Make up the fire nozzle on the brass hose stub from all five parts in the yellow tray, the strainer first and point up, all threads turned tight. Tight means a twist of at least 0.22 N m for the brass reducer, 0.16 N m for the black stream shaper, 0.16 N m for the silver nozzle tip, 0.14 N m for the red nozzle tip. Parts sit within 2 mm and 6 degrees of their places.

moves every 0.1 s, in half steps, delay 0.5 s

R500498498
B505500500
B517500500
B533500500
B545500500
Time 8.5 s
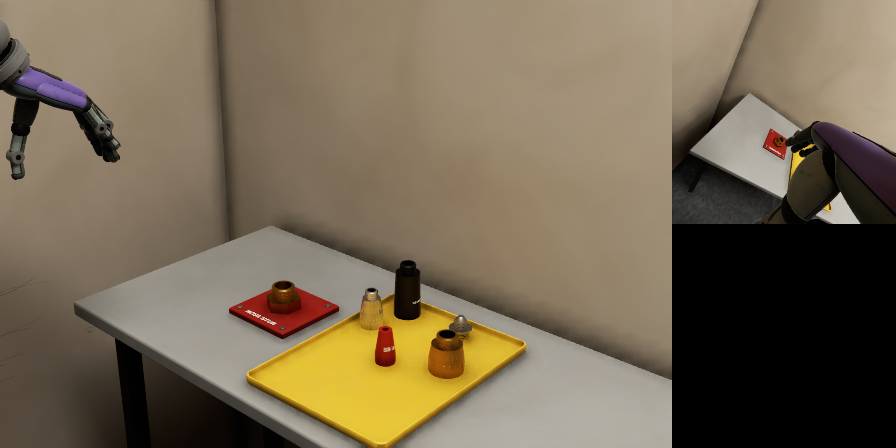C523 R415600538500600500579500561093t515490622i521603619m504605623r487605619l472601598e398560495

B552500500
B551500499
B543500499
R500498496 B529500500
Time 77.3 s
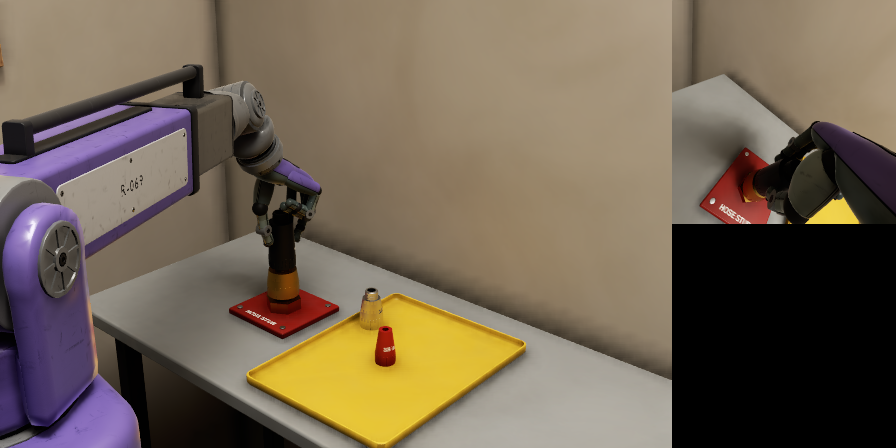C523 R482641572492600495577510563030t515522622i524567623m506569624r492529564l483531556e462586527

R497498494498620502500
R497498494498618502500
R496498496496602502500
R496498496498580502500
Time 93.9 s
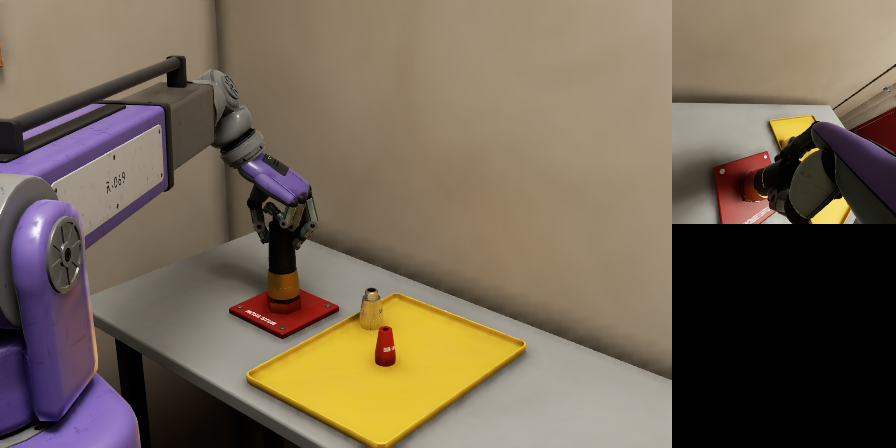C523 R482642571491600503598509483030t512523621i524567623m507569623r492528565l483531557e454587546

hold
hold
Rt510524492m499487495
Rt505512498i499492499m499494498r500500499
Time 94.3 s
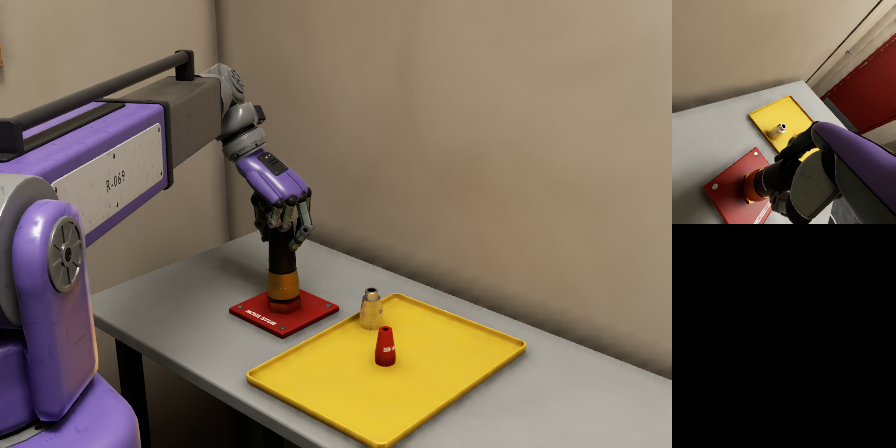C523 R482642571492600505590509458030t510523621i524567623m507569623r492528565l483531557e455587552

R498498500500500500500t500499500i500501500m501500500r500499500
R496498498m500501500r499500500
R496494498500496500500r500500499
R496470498500480500500t501499500i499500500m500500499r500501500
R498442498498462498500t500498500i499500500m500500499
R500422496498444496500t500495500i499504499m500504499r500500501l500500501
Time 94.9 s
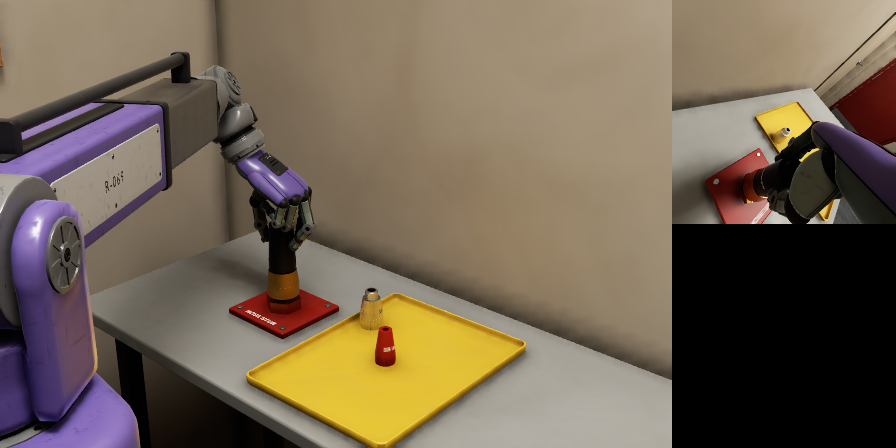C523 R482642571492600504593509464031t512522622i524568623m506569623r492528565l483531557e455587550

R504418496501430494500t501495500i500508499m500507500r499501505l500499505
R519424490503424494500t502498500i500507499m500506500r499501506l500499507
R534438483503422494500i500503500m500502500l500500506
R548460479503422494500r500501503l500501504
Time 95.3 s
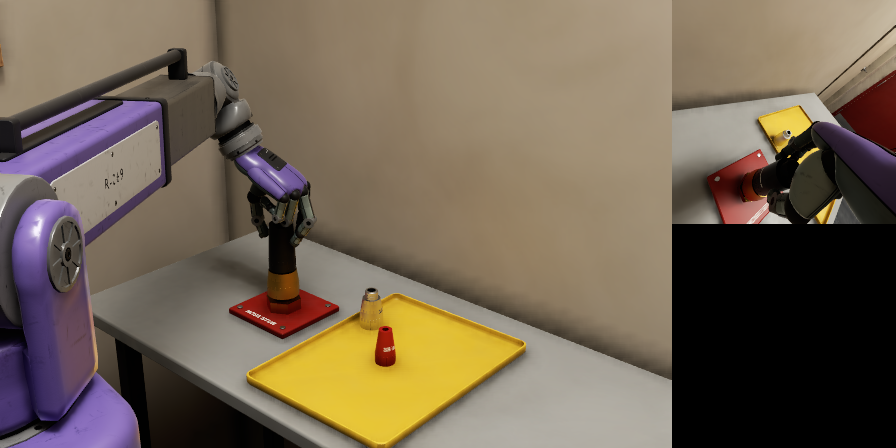C523 R482638571492600503596508473035t513521622i524571624m506572623r492528565l483531557e454585549

R559480476503422494500r500501503l500501503
R563500472502424496500r500501503
R563510472504422496500r500501503l500501502
R561520474504424498500r500501503l500501502
